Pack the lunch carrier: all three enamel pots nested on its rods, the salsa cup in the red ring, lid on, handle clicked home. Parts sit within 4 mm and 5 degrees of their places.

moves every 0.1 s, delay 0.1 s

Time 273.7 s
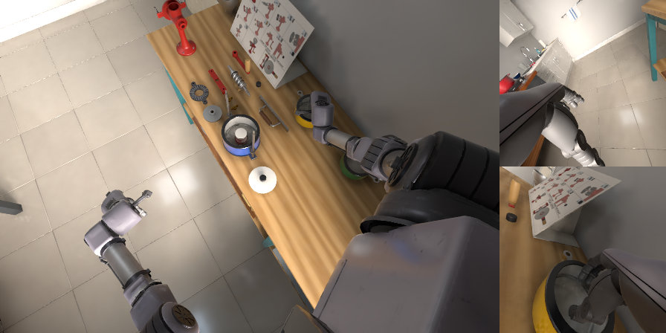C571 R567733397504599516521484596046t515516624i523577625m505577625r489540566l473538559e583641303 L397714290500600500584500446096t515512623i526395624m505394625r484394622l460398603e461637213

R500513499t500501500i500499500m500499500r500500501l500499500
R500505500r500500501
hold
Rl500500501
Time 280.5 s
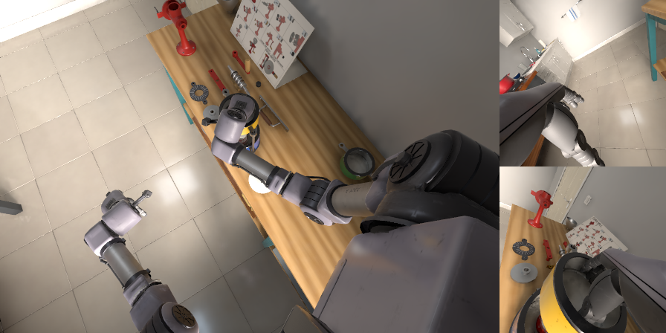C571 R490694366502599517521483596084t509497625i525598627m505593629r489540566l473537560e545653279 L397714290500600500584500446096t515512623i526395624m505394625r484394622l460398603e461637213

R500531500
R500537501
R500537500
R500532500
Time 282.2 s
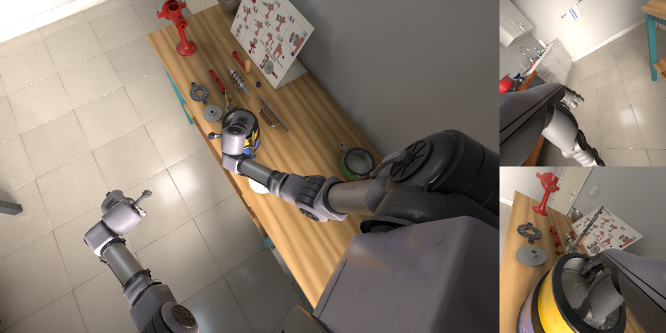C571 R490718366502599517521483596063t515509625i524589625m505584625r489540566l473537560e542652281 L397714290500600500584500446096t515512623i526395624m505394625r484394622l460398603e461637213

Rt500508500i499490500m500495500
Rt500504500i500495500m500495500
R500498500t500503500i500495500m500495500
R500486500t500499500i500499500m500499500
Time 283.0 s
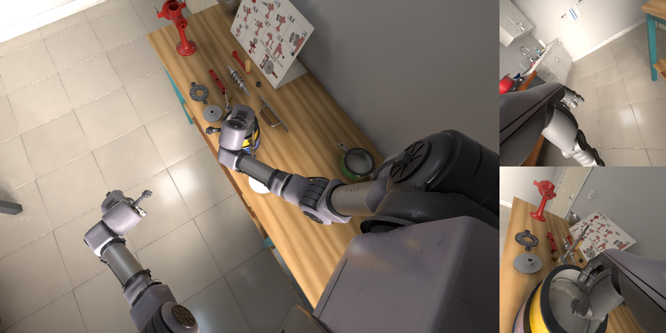C571 R490705366501599517521483596036t515523624i523574625m505574625r489540566l473538559e545653280 L397714290500600500584500446096t515512623i526395624m505394625r484394622l460398603e461637213

R523456501
R537471501500501500500l500499500
R547486501499502500500
R554499502499503499500
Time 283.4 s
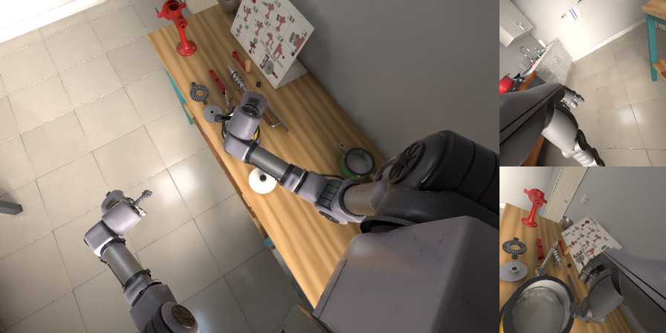C571 R505689366501599516522484596041t515519624i523575625m505575625r489540566l473537560e560653281 L397714290500600500584500446096t515512623i526395624m505394625r484394622l460398603e461637213

R555506502
R555512501500502500500
R555515500499503500500
R555516499
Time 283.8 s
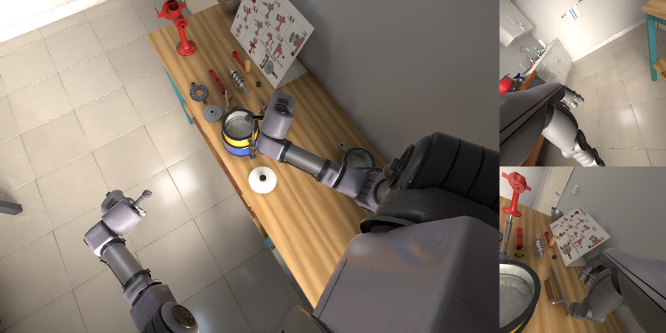C571 R528693366502599516526484595041t515519624i523575625m505575625r489540566l473537560e585647284 L397714290500600500584500446096t515512623i526395624m505394625r484394622l460398603e461637213

R554516496500502499500
R555517492500502499500
R553517490499502500500
R554517487499502500500
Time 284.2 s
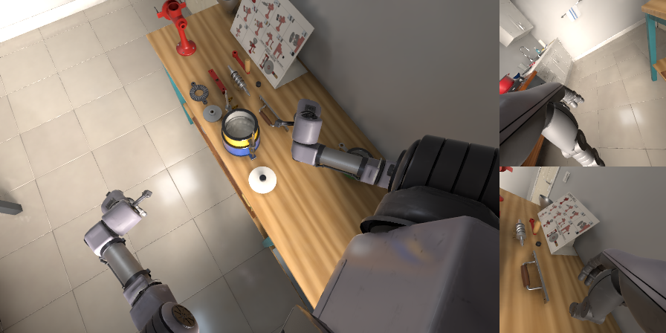C571 R548699364503599515528485595041t515519624i523575625m505575625r489540566l473537560e601639286 L397714290500600500584500446096t515512623i526395624m505394625r484394622l460398603e461637213

R554516484499503500500
R551516481
R549516479500502500500
R550517476500502500500
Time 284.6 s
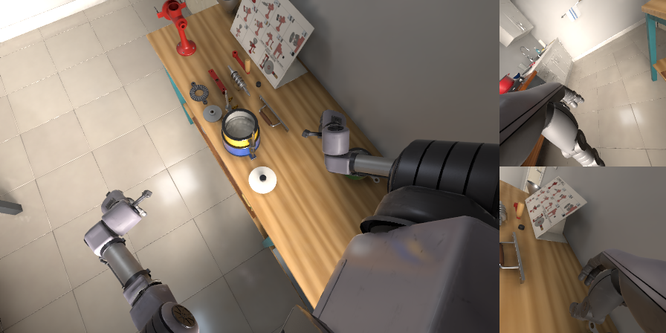C571 R572707356503599514531485594041t515519624i523575625m505575625r489540566l473537560e621622284 L397714290500600500584500446096t515512623i526395624m505394625r484394622l460398603e461637213

R548517474499502500500
R548517473499503500500
R547517473499503500500
R547519473499503499500
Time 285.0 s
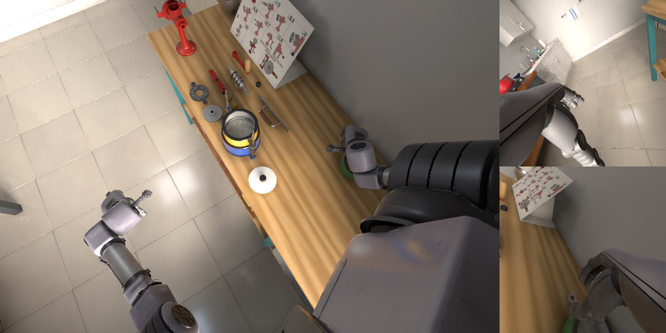C571 R590713346504599513535486593041t515519624i523575625m505575625r489540566l473537560e626615280 L397714290500600500584500446096t515512623i526395624m505394625r484394622l460398603e461637213

R543519475
R534519479500501500500
R524517486
R511511494
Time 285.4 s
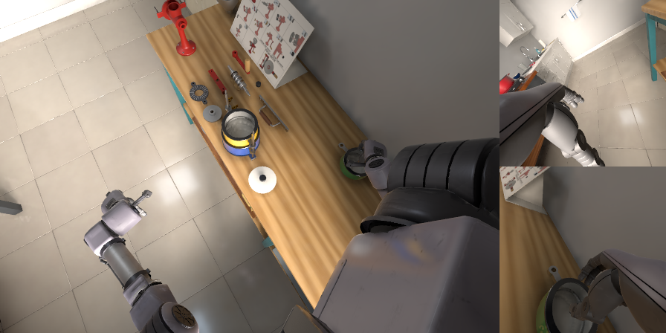C571 R607721336505599513536486592041t515519624i523575625m505575625r489540566l473537560e629612272 L397714290500600500584500446096t515512623i526395624m505394625r484394622l460398603e461637213

hold
hold
hold
R500508500t500503500i500498500m500497500
R500518500499500500500t500505500i500496500m500495500
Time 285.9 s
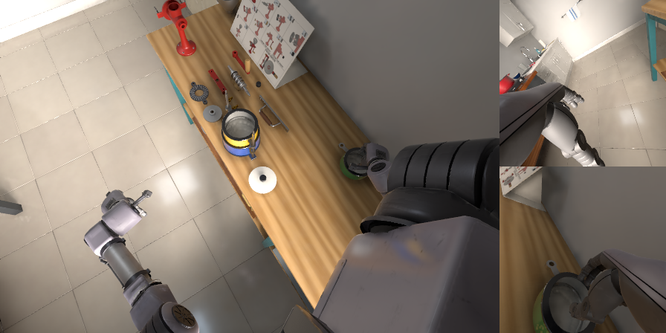C571 R608723336504599513536486592041t515519624i523575625m505575625r489540566l473537560e629614271 L397714290500600500584500446096t515512623i526395624m505394625r484394622l460398603e461637213

R499525500m500495500
R499525500t500504500i500496500m500495500
R499523499t500504500i500496500
R500520499
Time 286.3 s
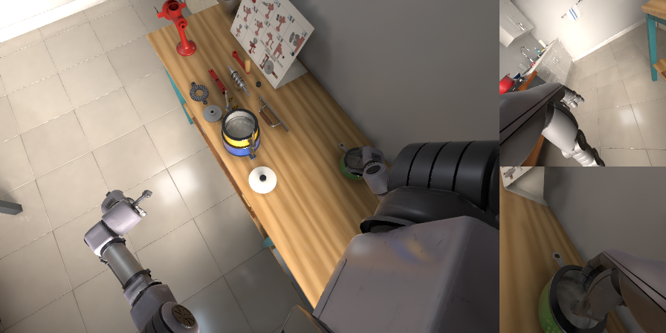C571 R608732336504599512536487592032t515523624i523571625m505569625r489540566l473537560e623621269 L397714290500600500584500446096t515512623i526395624m505394625r484394622l460398603e461637213

R500511500t500503499i500499500m500498499
Rt501516496i499493499m500491497r500500498l500501498
R500500500t499500500i500499500m500499500r500500499l500501500
Rt500506499i500497500m500497500l500500499
